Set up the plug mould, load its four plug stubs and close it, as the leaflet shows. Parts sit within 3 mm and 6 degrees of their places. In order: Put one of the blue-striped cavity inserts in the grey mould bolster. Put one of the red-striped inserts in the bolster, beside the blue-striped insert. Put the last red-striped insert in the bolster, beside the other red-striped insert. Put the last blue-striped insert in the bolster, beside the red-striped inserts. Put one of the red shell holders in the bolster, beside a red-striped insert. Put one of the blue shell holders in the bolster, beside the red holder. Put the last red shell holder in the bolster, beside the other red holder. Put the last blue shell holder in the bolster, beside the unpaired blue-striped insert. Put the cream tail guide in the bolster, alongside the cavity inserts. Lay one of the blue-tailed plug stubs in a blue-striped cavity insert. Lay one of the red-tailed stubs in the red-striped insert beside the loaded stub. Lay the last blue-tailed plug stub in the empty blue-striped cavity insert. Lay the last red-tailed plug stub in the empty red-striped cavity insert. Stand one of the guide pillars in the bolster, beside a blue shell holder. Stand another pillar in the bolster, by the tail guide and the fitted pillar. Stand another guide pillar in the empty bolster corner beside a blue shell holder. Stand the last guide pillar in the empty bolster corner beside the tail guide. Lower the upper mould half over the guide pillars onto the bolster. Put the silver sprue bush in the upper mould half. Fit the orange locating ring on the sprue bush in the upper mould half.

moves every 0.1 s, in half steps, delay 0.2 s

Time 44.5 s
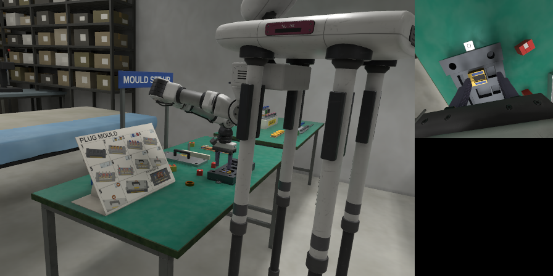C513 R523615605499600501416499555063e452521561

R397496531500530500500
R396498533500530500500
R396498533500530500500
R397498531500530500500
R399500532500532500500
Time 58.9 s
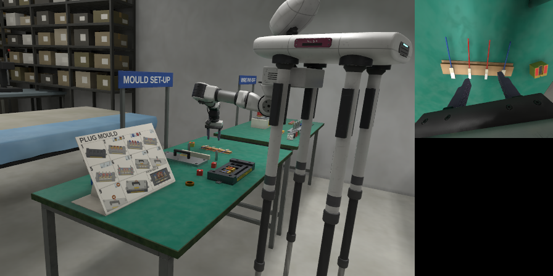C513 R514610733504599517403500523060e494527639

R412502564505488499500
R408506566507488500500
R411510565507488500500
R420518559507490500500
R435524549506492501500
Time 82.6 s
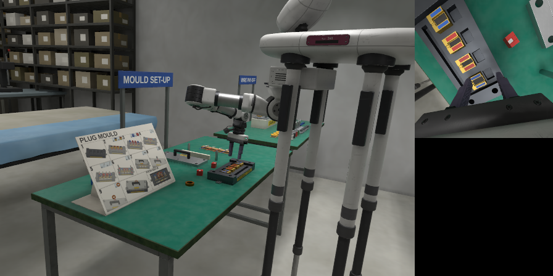C513 R541613641491599491431500573054e488527585

R463496508508534486500
R462496505507536488500
R462498505507536488500
R464500506506534487500
R464500506504534486500
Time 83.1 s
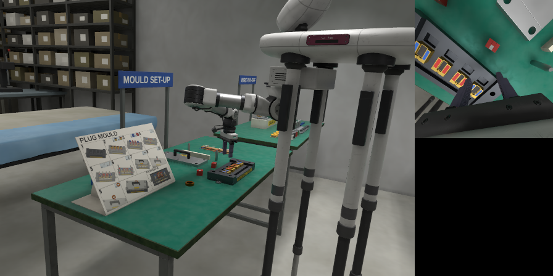C513 R531611643501600500458500591054e488527569

R464500506504536486500
R463502503504536486500
R465504504504536486500
R464506502502534485500
R466508503499534486500
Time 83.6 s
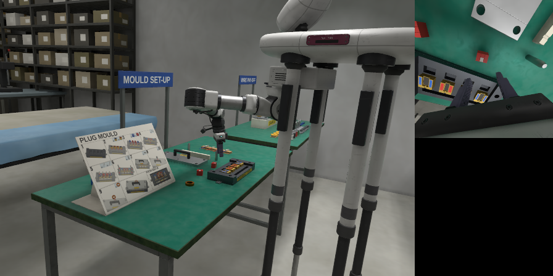C513 R522612644514599502488500599054e489529560

R471514501498532487500
R480518502499528490500
R489522498500520493500
R496522500500510496500
R500516500
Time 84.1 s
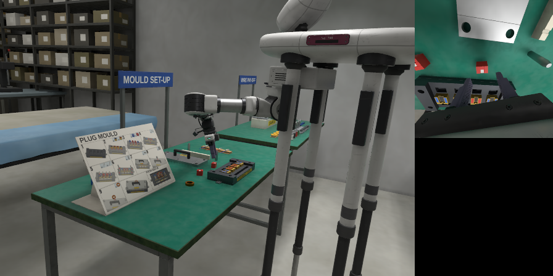C513 R515615644525597496516500599054e489534560

hold
R500502500499500502500
hold
R500500500500502500500
R499506497500508500500
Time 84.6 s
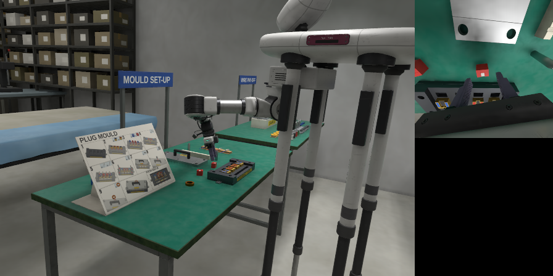C513 R514618644526596495518500598054e489536561

R499514497500514500500
R501522498499518502500
R501524498499520502500
R501526498500514500500
R501526498500506500500
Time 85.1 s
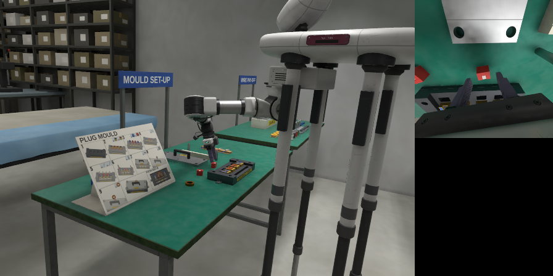C513 R514621644525597492528500596054e488537563

R500518500
hold
hold
R500500500500500500460
R500500500500500500460
R500500500500500500460
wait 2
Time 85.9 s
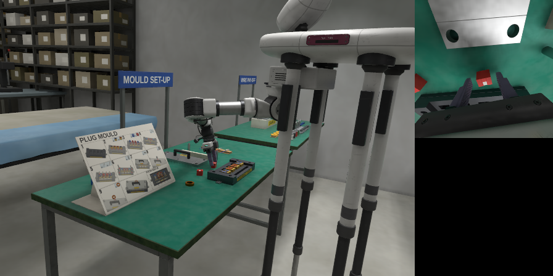C513 R514625643524597491533500594054e488540565

R500500500500500500460
hold
hold
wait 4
R500480500
R501460498
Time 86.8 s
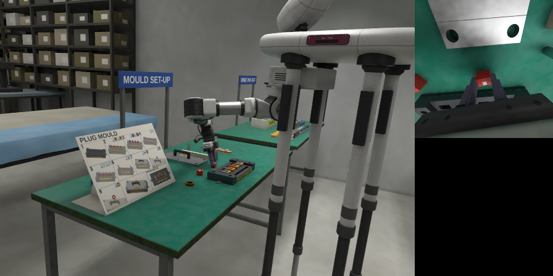C513 R514625643524597491533500594029e488540565

R512438491500506500500
R528430482500512500500
R551438466500516500500
R571460452500516500500
R576484448500516500500
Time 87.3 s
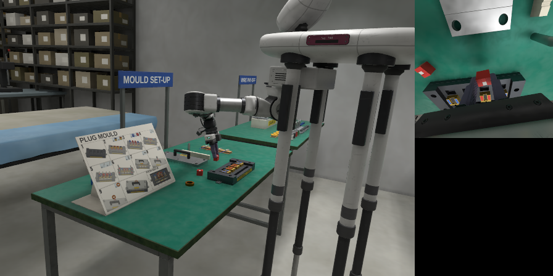C513 R518612641523597490538500593029e488533562

R566504456500514500500
R542520474499508497500
R518528490499504497500
R503520499
hold
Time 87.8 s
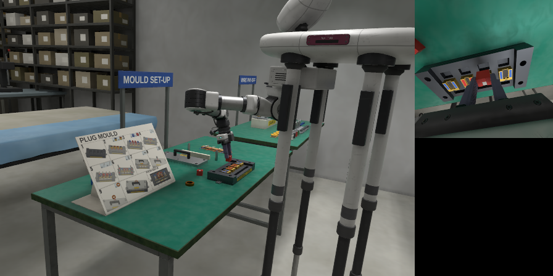C513 R534611631523597488548500588029e489530558

hold
hold
R502512501e495514504
R503524502499498502500e495520509
R502526501
R500518500
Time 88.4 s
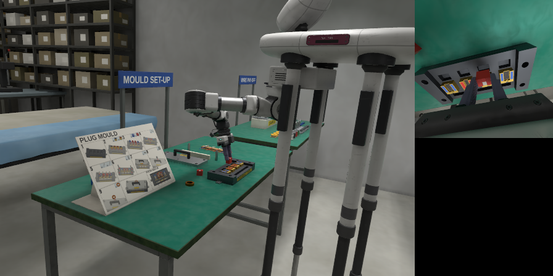C513 R534614631523597487548500587029e489532558

R500512500
R500512500
R500512500
R500510500
R500506500
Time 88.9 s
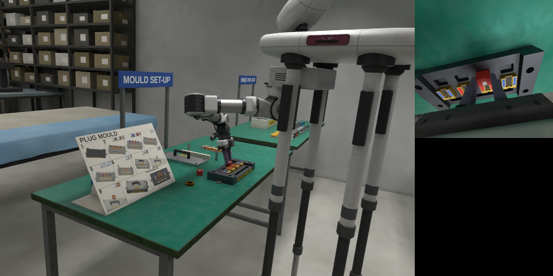C513 R534619631522597487548501588029e489535559

hold
hold
hold
R500508500
R500516500500500500510
R500512500500500500505
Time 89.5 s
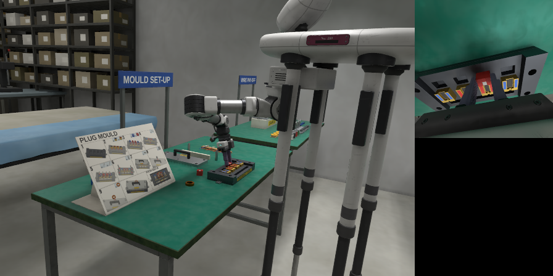C513 R534621631522597487548501588029e489536560

R500504500
hold
hold
hold
hold
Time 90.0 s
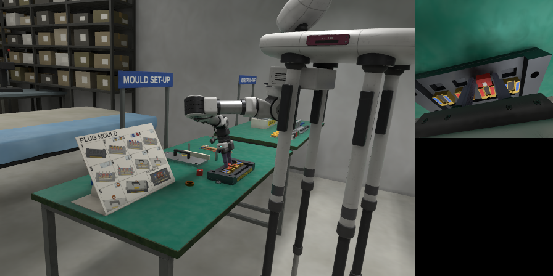C513 R534623631522597487548501588034e489537560

R500500500
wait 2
R500480500500498500500
R495462501500494500520
R475458499502484504500
R454466498503472507500
R434474497502466508500
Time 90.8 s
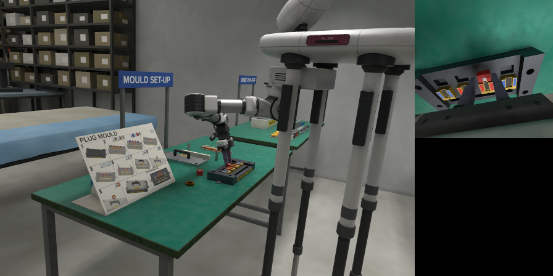C513 R533618631522597488545501589034e489535559

R425484497502462508500
R423490496502462508500
R421494494501462510500
R421496494501462510500
R420498496501462510500
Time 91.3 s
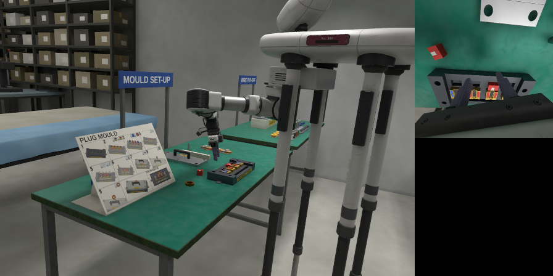C513 R516613630517598496515501599054e492529548

R420500496501462510500
R420500493498462511500
R421500492498462511500
R420498493498462511500
R420500493497460510500
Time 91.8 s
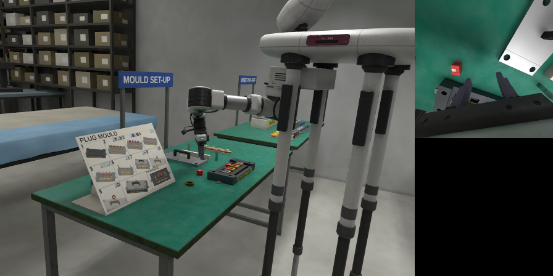C513 R495612628509600501480501598054e494527543

R421500492497460510500
R423500493497462510500e497502510
R423498493495462509500e495502511
R423498493495462509500
R421500492495462509500
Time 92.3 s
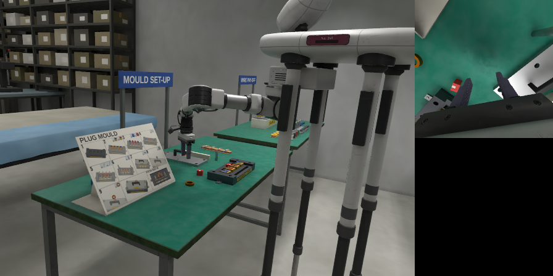C513 R474612626501600499447501585054e494526543

R422500490492462509500
R422498490491462506500
R422498490491462506500
R424498491493462508500
R424500491491462506500
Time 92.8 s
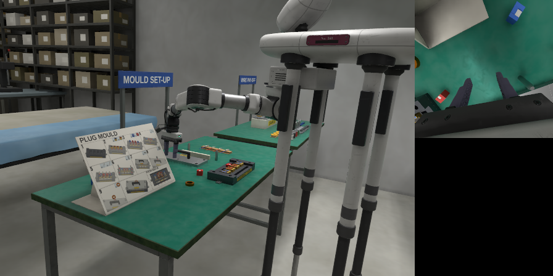C513 R454611624496600492421501562054e492526549

R424500491491462506500
R424500491490462505500
R425502489491462504500
R425504489491462504500
R426508490491462504500
